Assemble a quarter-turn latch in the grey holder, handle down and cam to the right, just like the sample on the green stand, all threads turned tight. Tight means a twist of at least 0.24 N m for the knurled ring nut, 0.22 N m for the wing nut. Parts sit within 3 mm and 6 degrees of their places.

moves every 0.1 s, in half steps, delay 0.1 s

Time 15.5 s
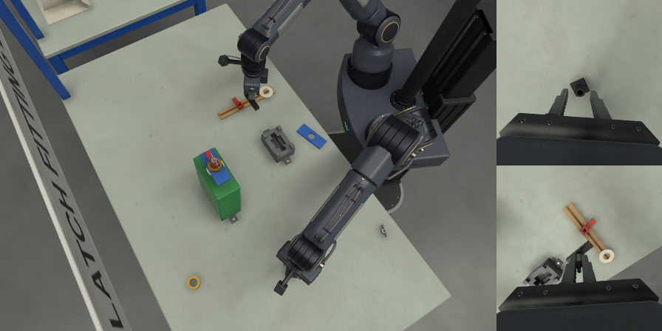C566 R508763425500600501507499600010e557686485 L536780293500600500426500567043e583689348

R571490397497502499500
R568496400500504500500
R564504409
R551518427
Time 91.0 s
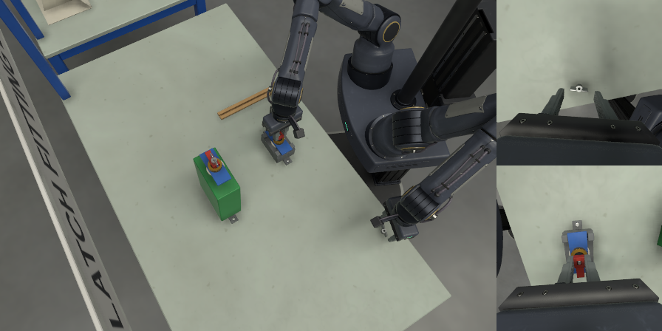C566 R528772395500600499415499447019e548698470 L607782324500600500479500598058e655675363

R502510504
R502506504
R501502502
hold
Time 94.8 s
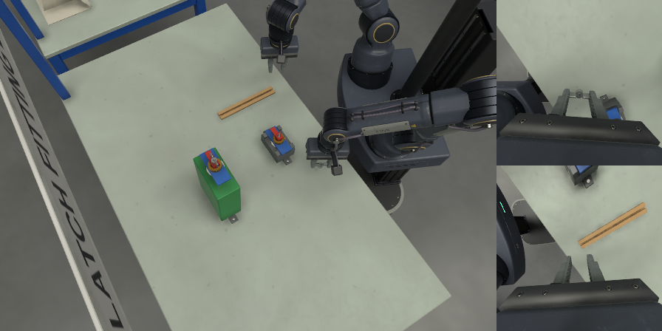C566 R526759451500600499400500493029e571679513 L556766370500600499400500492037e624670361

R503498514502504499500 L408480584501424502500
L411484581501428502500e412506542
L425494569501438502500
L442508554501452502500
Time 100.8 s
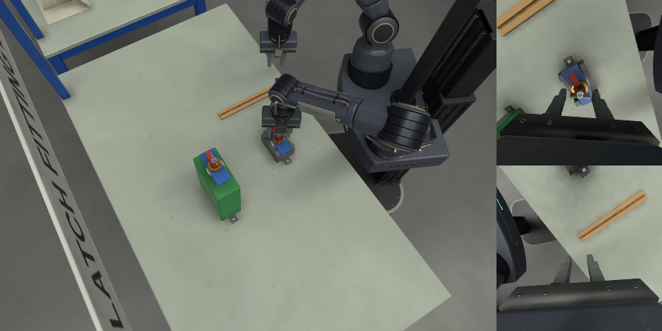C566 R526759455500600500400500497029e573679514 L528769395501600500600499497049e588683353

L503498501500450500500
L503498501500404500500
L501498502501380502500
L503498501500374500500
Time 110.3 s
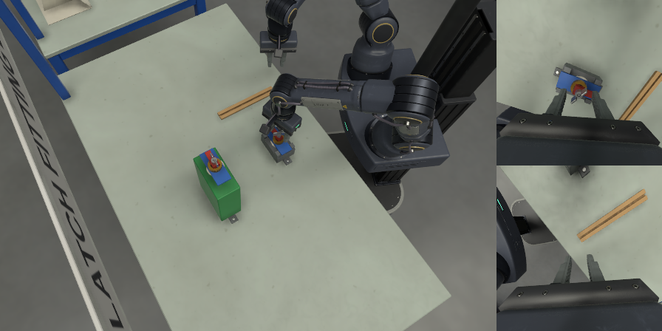C566 R526759455500600500400500497029e573679514 L528769395500600500417500556049e592675366

L503500501501426502500
L502500499501472502500
L502498499500496500500
hold
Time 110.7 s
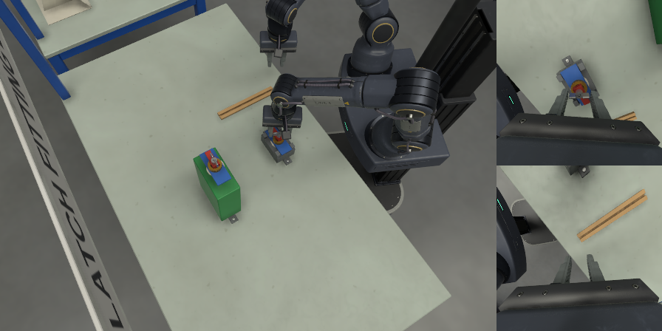C566 R526759455500600500400500497029e573679514 L528769395500600500400500503038e593674369

hold
L502498499500508500500
L502498499500550500500
L502498499500596500500
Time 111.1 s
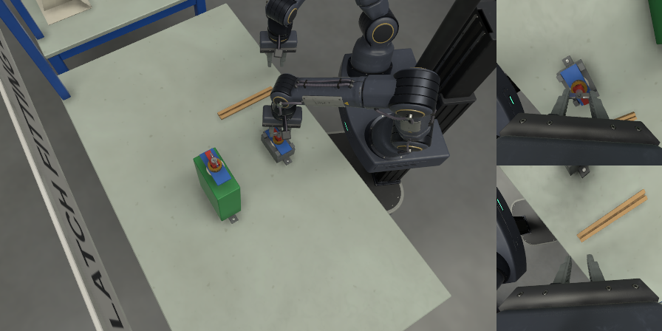C566 R526759455500600500400500497029e573679514 L528769395500600500400500505037e593674369

L503498501500618500500
L503498501498626501500
L502498499498626501500e492512475
L500498500500626500500
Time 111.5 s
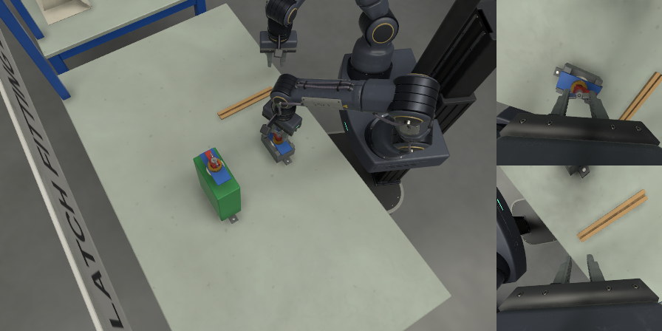C566 R526759455500600500400500497029e573679514 L528769395500600500432500573037e592675366

L500498500500624500500
L500498500498626501500
L502498499498624501500
L502498499500626500500
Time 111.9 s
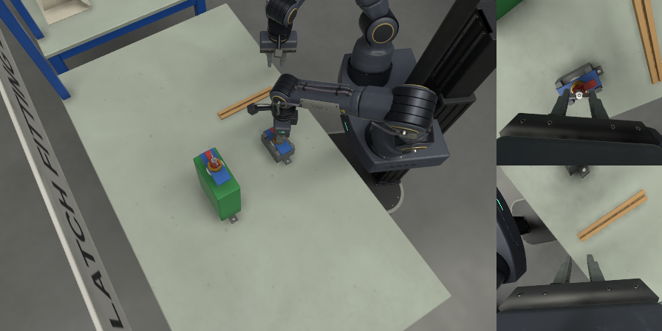C566 R526759455500600500400500497029e573679514 L528769395500600500515500599037e590678361

L502498499500626500500
L500498500501626502500
L500498500499624503500e491518473
L501498502499620503512
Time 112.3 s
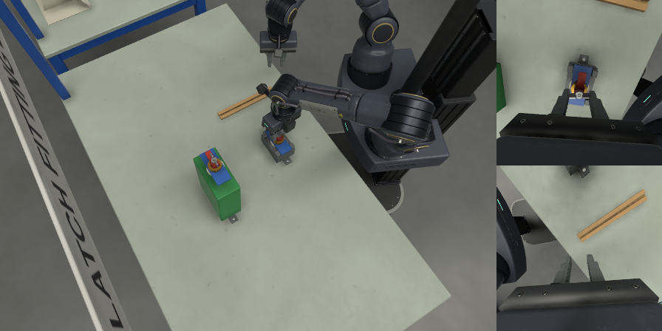C566 R526759455500600500400500497029e573679514 L528769395501600500586499551037e589680357

L500498500500576500500
L500498500500528500500
L503500501
L504500500501492502500
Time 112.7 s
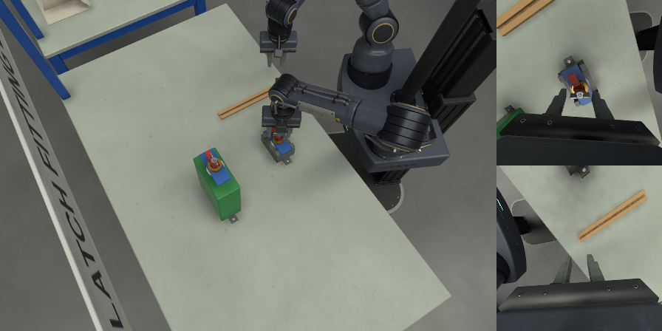C566 R526759455500600500400500497029e573679514 L528769395501600500600499497049e588683353

L503500501501450502500
L503498501500404500500
L503498501500380500500
L502498499500374500500
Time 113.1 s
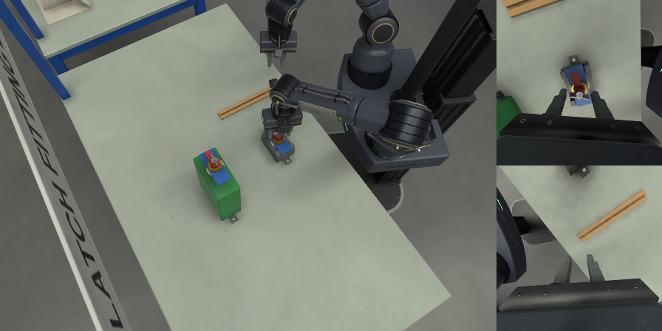C566 R526759455500600500400500497029e573679514 L528769395500600500596500530049e589681355

L503498501500376500500
L501498502500374500500
L503498501500374500500
L502498499500374500500
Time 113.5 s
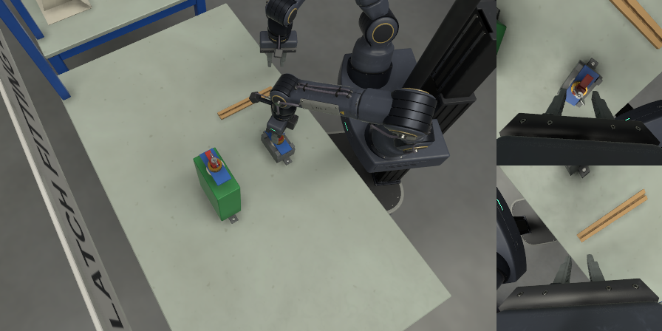C566 R526759455500600500400500497029e573679514 L528769395500600500536500593049e590678360

L503498501500374500500
L501500502500376500500e501494515
L502500499500374500500
L502500499500372500500
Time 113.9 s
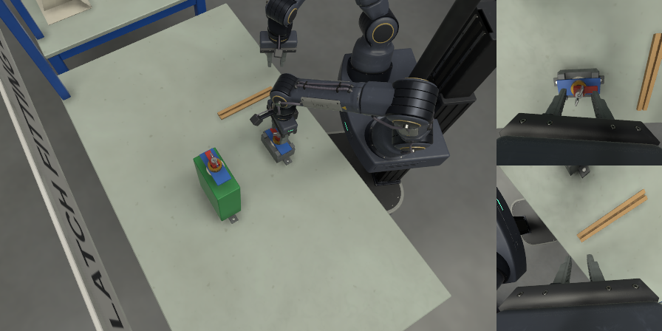C566 R526759455500600500400500497029e573679514 L528769395500600500451500587049e591676364

L503498501501374502500
L503498501501382502477
L502498499500428500500
L500498500500472500500
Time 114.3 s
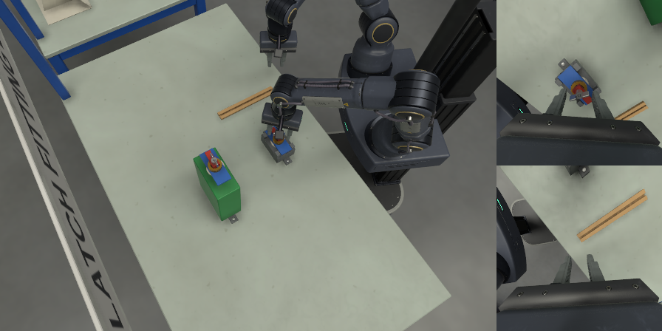C566 R526759455500600500400500497029e573679514 L528769395500600500401500516049e593674368

hold
hold
hold
L503498501500550500500
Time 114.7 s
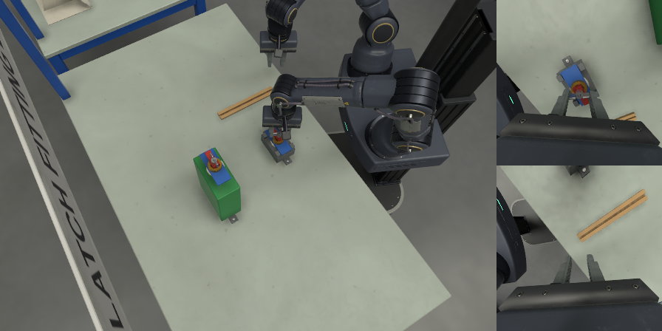C566 R526759455500600500400500497029e573679514 L528769395500600500400500503037e592674369

L503498501500600500500
L503498501500624500500
L502500499500624500500
L502500499500624500500e492512475
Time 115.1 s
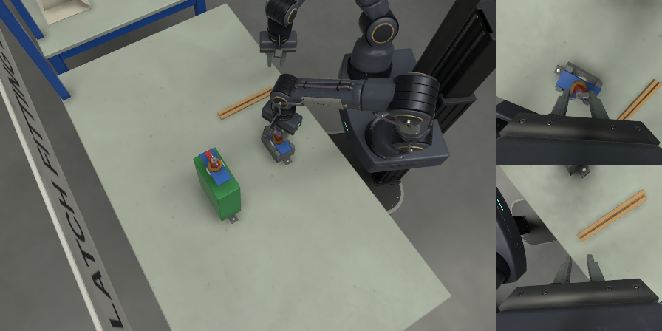C566 R526759455500600500400500497029e573679514 L528769395500600500424500565037e592675367

L502500499500624500500
L502500499500626500500
L502500499498626501500
L503500501498626501500
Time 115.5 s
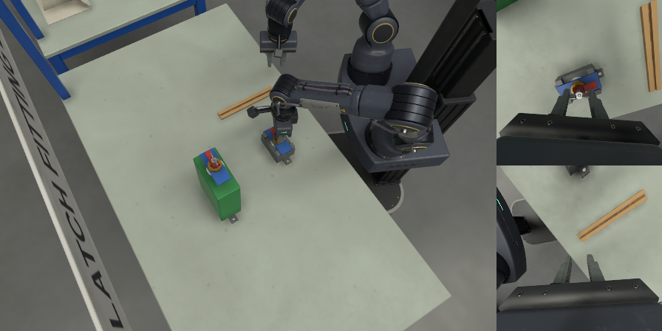C566 R526759455500600500400500497029e573679514 L528769395500600500503500600037e591677362

L502500499500626500500
L502500499500628500500e491516473
L502500499500626500500
L502500499500626500500
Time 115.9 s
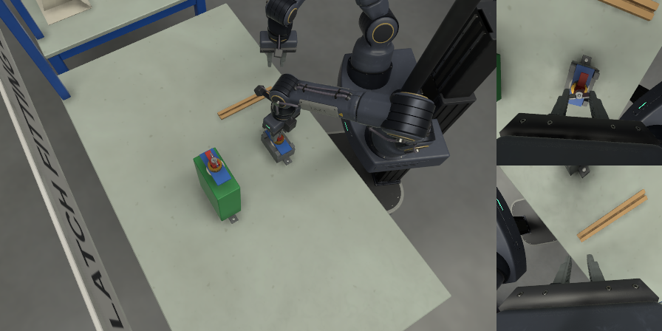C566 R526759455500600500400500497029e573679514 L528769395500600500580500560037e589680358

L500500500500618500512
L500500500501574502500
L502500499499528503500
hold
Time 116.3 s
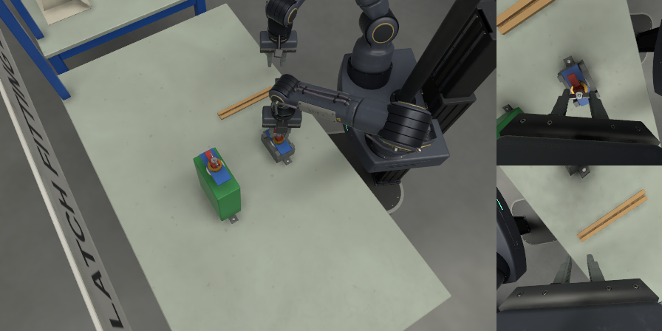C566 R526759455500600500400500497029e573679514 L528769395500600500600500497038e588682354

L503498501500500500500
hold
L501498502500492500500
L501500502500454500500
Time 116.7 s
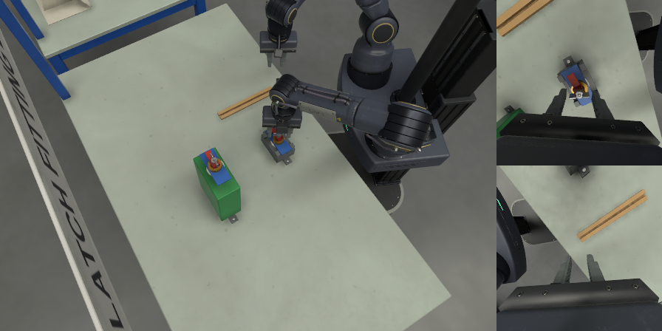C566 R526759455500600500400500497029e573679514 L528769395500600500600500497049e588682354

L503498501500412500500
L503498501500388500500
L503498501500382500500
L500498500500386500500e503492514
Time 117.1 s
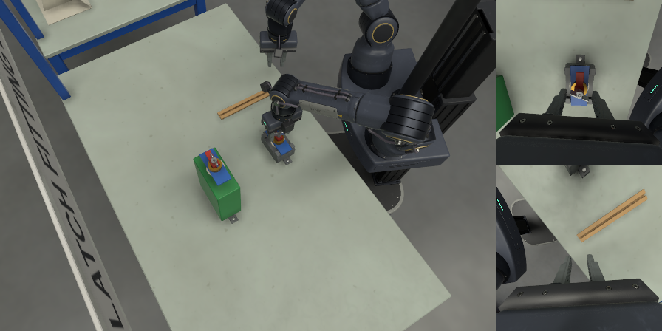C566 R526759455500600500400500497029e573679514 L528770395500600500583500556049e589680357

L502498499500386500500
L502498499498382501500
L503498501500386500500
L501500502500384500500
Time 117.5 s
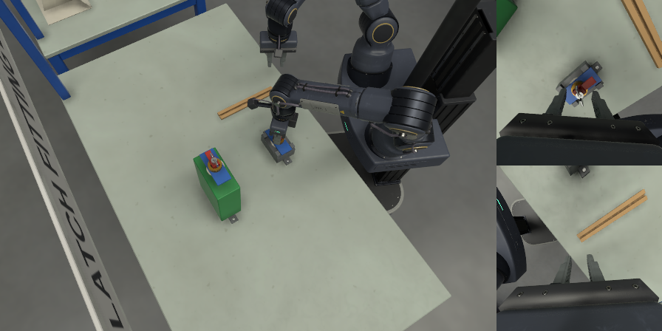C566 R526759455500600500400500497029e573679514 L528769395500600500515500599049e590678360

L503500501500384500500
L503498501500386500500
L503498501501386502500
L502498499501384502500
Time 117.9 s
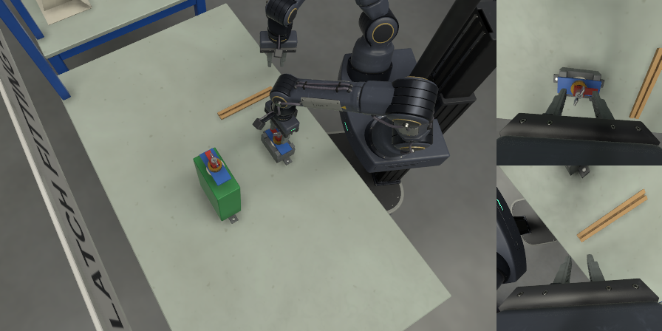C566 R526759455500600500400500497029e573679514 L528770395500600500437500578049e591676365

L502498499500384500500
L503498501500386500500e500496513
L501500502500392500477
L502500499500430500500
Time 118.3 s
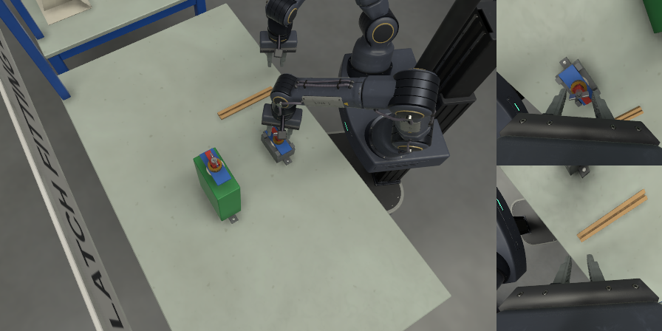C566 R526759455500600500400500497029e573679514 L528769395500600500400500507049e592674368

L502498499500472500500
hold
hold
hold
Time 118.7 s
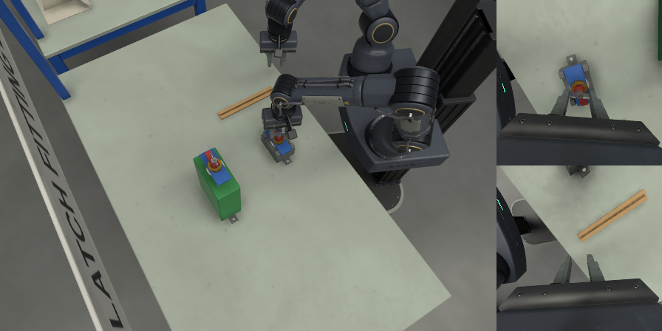C566 R526759455500600500400500497029e573679514 L528770395500600500401500485037e592674370

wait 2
L503498501500550500500
L503500501500600500500
L502500499500624500500
L502500499500624500500
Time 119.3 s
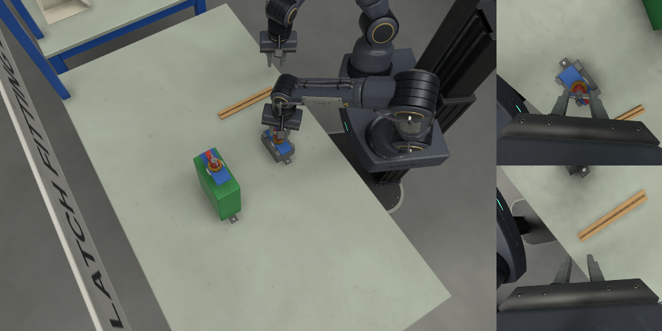C566 R526759455500600500400500497029e573679514 L528770395500600500405500530037e592674368

L500500500500626500500
L500500500498624501500
L500500500498626501500
L502500499498626501500
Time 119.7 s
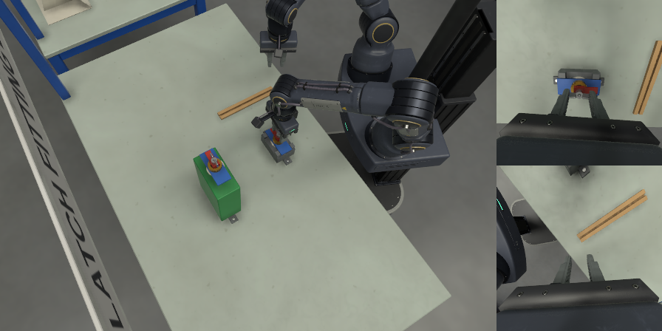C566 R526759455500600500400500497029e573679514 L528770395500600500464500593037e591676364

L500500500500624500500e492514475
L500500500498626501500
L500500500498624501500
L500500500499624503500
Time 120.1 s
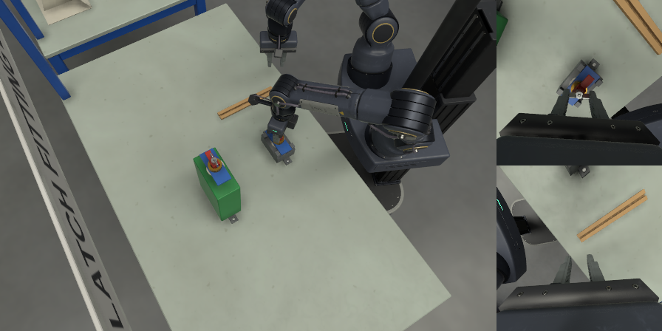C566 R526759455500600500400500497029e573679514 L528770395501600500550500587037e590679359

L500500500501626502500
L500500500501618502512
L500500500498574501500e494512483
L500500500498530501500
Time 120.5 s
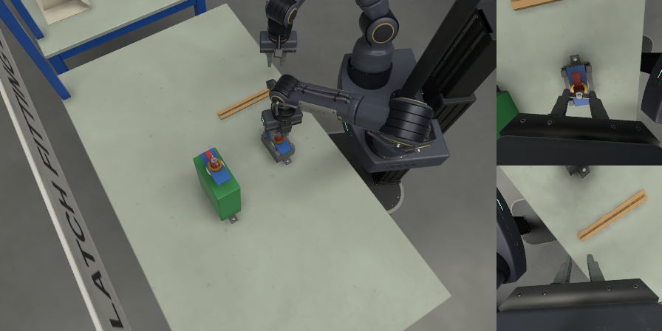C566 R526759455500600500400500497029e573679514 L528770395501600500598499520037e589681355

hold
L503498501501492502500
L504498500501448502500
L503498501500404500500
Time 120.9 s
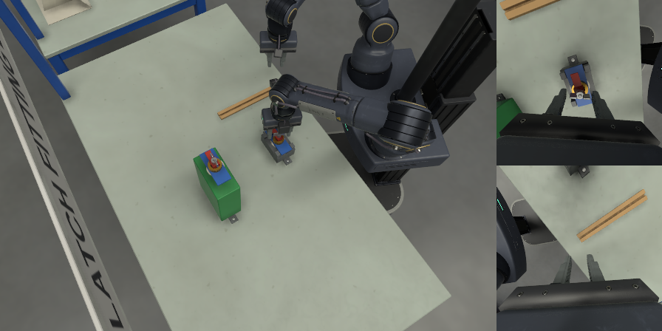C566 R526759455500600500400500497029e573679514 L528770395500600500598500519049e588682354

L503498501500380500500
L501498502500376500500
L503498501500374500500
L503498501500374500500
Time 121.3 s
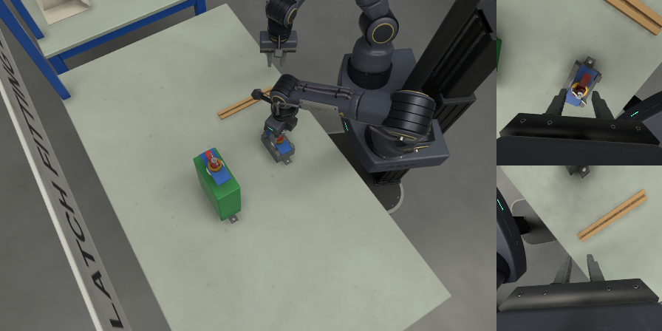C566 R526759455500600500400500497029e573679514 L528770395500600500550500587049e590679359

L503498501500376500500
L503500501500374500500
L502500499500374500500e501492515
L502498499500374500500
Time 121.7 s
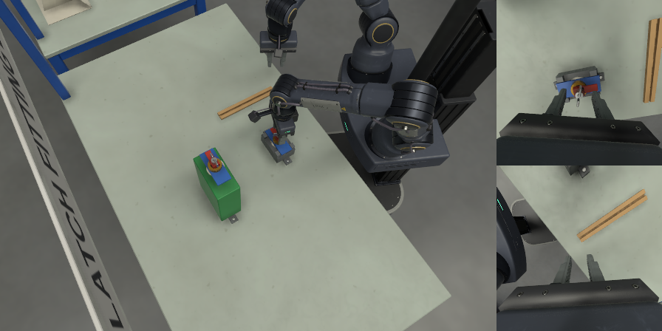C566 R526759455500600500400500497029e573679514 L528770395500600500464500593049e591677363

L500498500500376500500
L501498502501374502500
L503498501500374500500
L503498501500384500477
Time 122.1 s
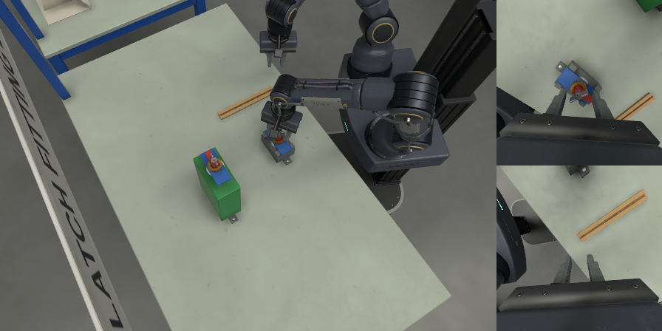C566 R526759455500600500400500497029e573679514 L528770395500600500405500530049e592675367

L503500501500424500500
L502500499500472500500
L502498499
hold
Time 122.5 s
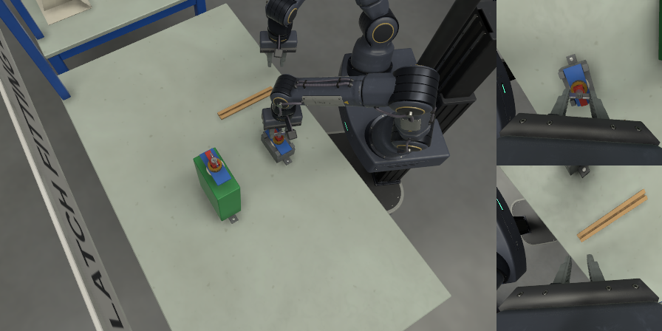C566 R526759455500600500400500497029e573679514 L528770395500600500401500485037e592674370

hold
L503498501498508501500
L503498501498550501500
L502498499500596500500
L502498499500620500500e494512474
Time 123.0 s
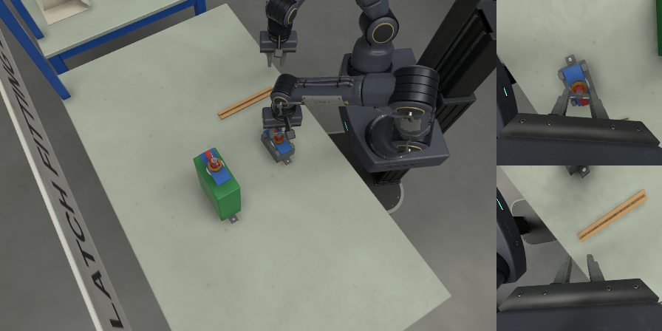C566 R526759455500600500400500497029e573679514 L528770395500600500400500499037e592674370

L502498499500622500500
L502498499500624500500
L500498500500626500500
L500498500500626500500
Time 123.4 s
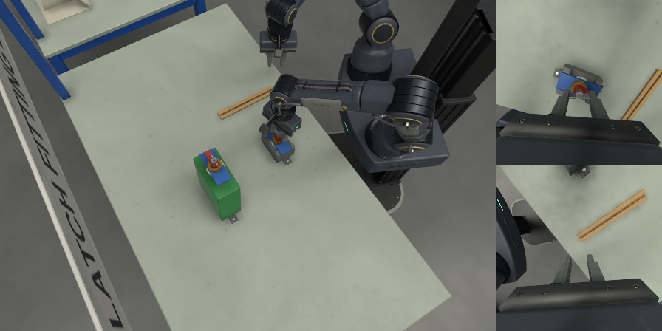C566 R526759455500600500400500497029e573679514 L528770395500600500435500576037e591676365

L500498500501624502500
L502498499501626502500
L502498499499626503500
L501498502498628501500e492514475
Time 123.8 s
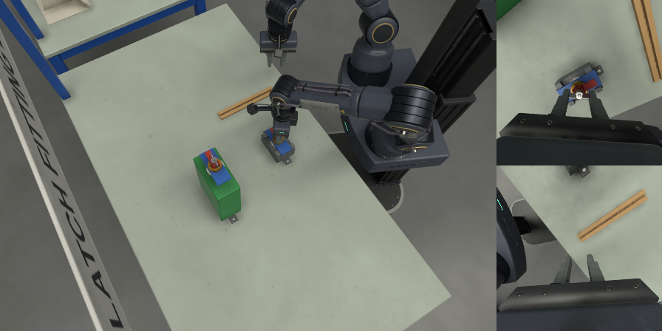C566 R526759455500600500400500497029e573679514 L528770395500600500518499598037e590678361

L501498502498628501500
L500498500500624500500
L502498499500618500512
L502498499501576502500
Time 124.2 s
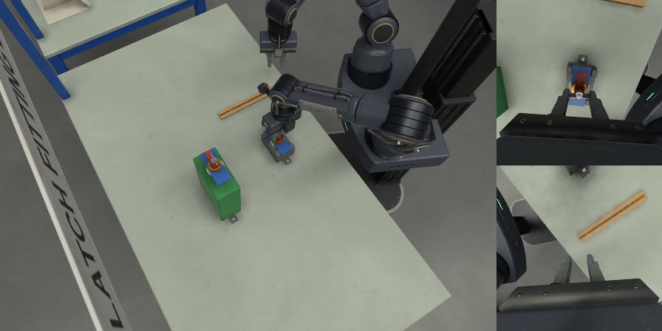C566 R526759455500600500400500497029e573679514 L528770395500600500588500547037e589681356

hold
L503498501500506500500
hold
hold
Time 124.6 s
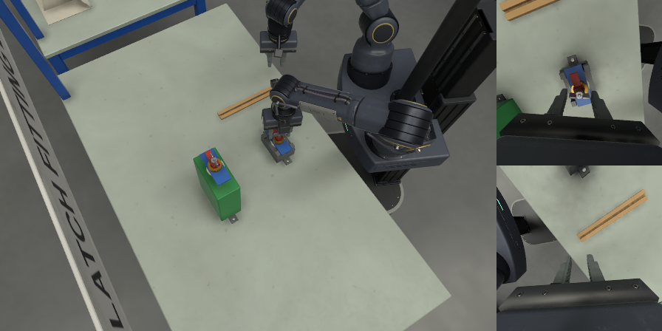C566 R526759455500600500400500497029e573679514 L528770395500600500599500515049e588682354

hold
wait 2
L500500500500450500500
L500500500500400500500
L501498502498376501500
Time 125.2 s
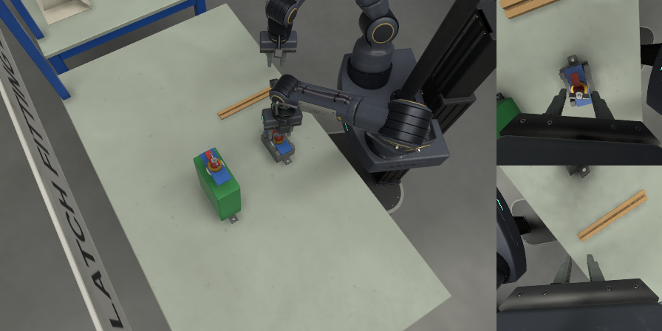C566 R526759455500600500400500497029e573679514 L528770395500600500597500526049e588681355

L503498501498376501500
L503498501501374502500e505490515
L502498499501376502500
L503498501500376500500
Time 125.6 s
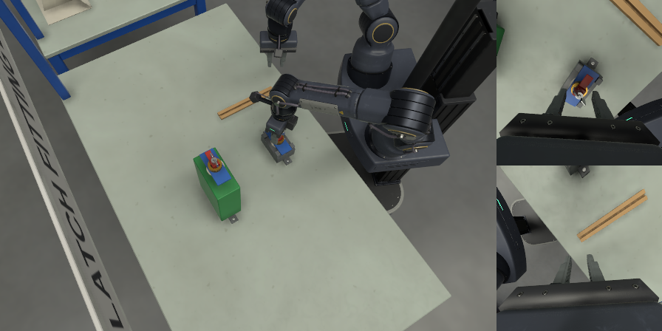C566 R526759455500600500400500497029e573679514 L528770395500600500540500592049e590678360

L503498501500376500500
L503498501500376500500
L502500499500374500500
L500498500501376502500
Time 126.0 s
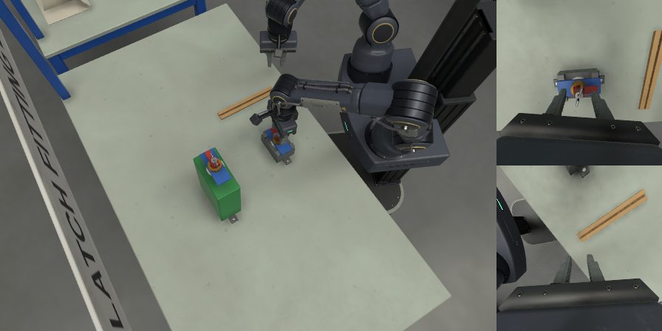C566 R526759455500600500400500497029e573679514 L528770395500600500444501583049e591676365

L501498502501376502500
L503498501500376500500
L503500501500382500477
L502498499500424500500
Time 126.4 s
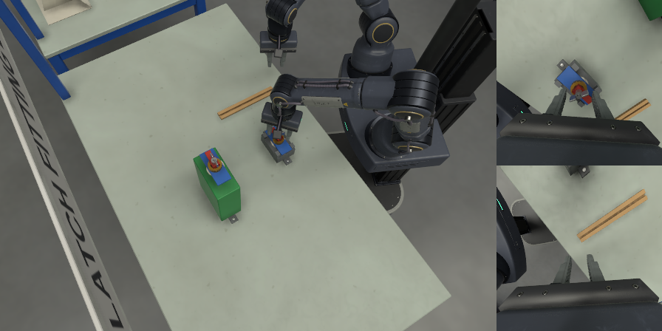C566 R526759455500600500400500497029e573679514 L528770395500600500402500519049e592674369

L502498499500470500500
hold
hold
hold
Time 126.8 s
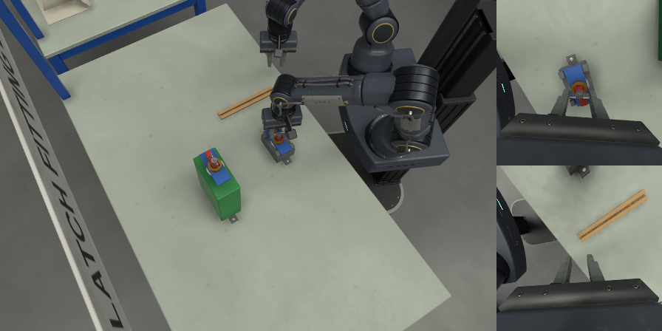C566 R526759455500600500400500497029e573679514 L528770395500600500401500485037e592674371

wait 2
L503500501501548502500e496506484
L503500501501594502500
L502500499500614500500
L502500499500616500500
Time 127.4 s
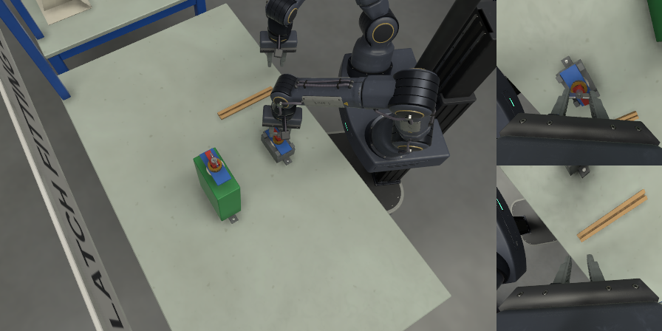C566 R526759455500600500400500497029e573679514 L528770395500600500401500517037e592674368

L502500499500616500500
L502500499500618500500
L502500499500618500500
L502500499498618501500
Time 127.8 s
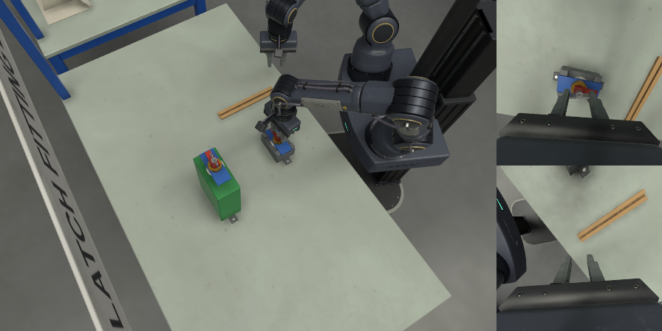C566 R526759455500600500400500497029e573679514 L528770395500600500446500584037e591676364

L502500499498618501500
L500500500498618501500
L500500500498618501500e490516476
L500500500498616501500
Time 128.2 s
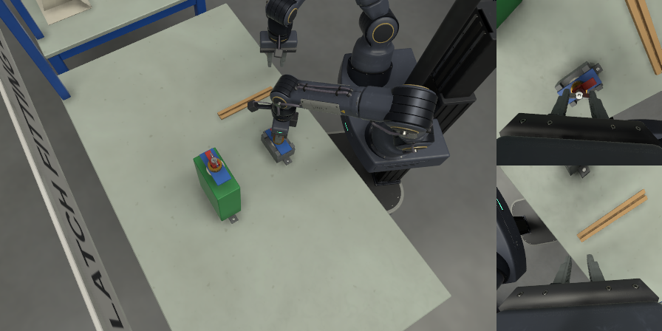C566 R526759455500600500400500497029e573679514 L528770395500600501527500596037e590678360

L500500500498614501500
L500500500498616501500
L500500500498618501500
L500500500498614501500
